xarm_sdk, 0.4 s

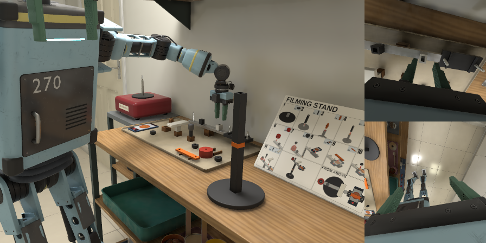R 373 -216 495, 0 0 -100, 0 -100 0, 110. L 319 700 116, 0 1 -100, 90 -43 -1, 37. Base. Camera 838 -638 498, -46 85 -27, 88 48 0
right.set_servo_cartesian([373.3, -216.1, 494.8, -180.0, -0.2, 0.1])
right.set_gripper_position(850)
left.set_servo_cartesian([318.9, 700.5, 116.4, -179.6, -0.2, 64.7])
left.set_gripper_position(288)
base.move(0.0, 0.0, 0.0)

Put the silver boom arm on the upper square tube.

right.set_servo_cartesian([373.0, -216.3, 494.9, -180.1, -0.3, 0.1])
left.set_servo_cartesian([315.8, 707.0, 112.4, -179.7, -0.4, 66.1])
base.move(0.0, -0.1, 0.0)
